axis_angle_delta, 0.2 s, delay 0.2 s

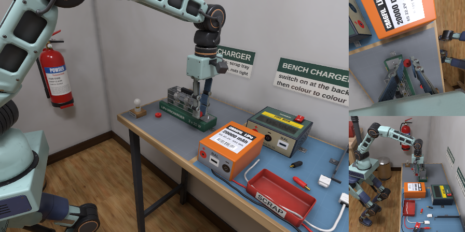R 594 -8 95, 1 -1 -100, -94 -33 0, 24. Base. Camera 271 -541 417, 34 80 -49, 92 -38 3

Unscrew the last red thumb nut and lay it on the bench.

position: -3.5 1.3 -4.8; rotation: 0.01 0.09 -1.00 6.9; gripper: 2.1
base: 0.0 0.0 0.0
